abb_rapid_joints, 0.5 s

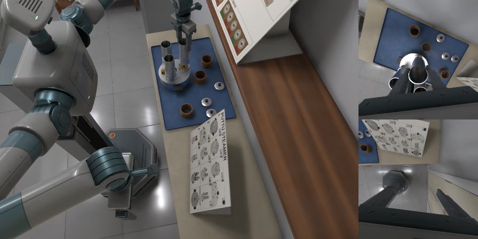R joints 12 119 4 121 -57 89 -151, 370 -475 474, 0 0 -100, 0 -100 0, 128. L joints 101 55 -97 117 -84 88 -78, 534 295 291, 1 0 -100, 65 -76 0, 55. Torso joints 853. Base. Camera 532 -618 1209, -3 47 -88, 100 -1 -4
T_ROB_R: MoveAbsJ [12.0,119.3,3.9,121.0,-56.7,88.9,-151.5], vmax, fine, tool0;
T_ROB_R: g_MoveTo 128.0;
T_ROB_L: MoveAbsJ [100.7,55.4,-97.2,116.5,-84.3,88.5,-78.5], vmax, fine, tool0;
T_ROB_L: g_MoveTo 55.2;
Set_torso [853.1];
Set_base [0.0,0.0,0.0];

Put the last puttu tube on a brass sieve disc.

T_ROB_R: MoveAbsJ [12.1,119.3,3.8,121.0,-56.8,88.9,-151.5], vmax, fine, tool0;
T_ROB_L: MoveAbsJ [99.5,56.1,-97.7,117.3,-85.4,87.7,-78.4], vmax, fine, tool0;
T_ROB_L: g_MoveTo 42.8;
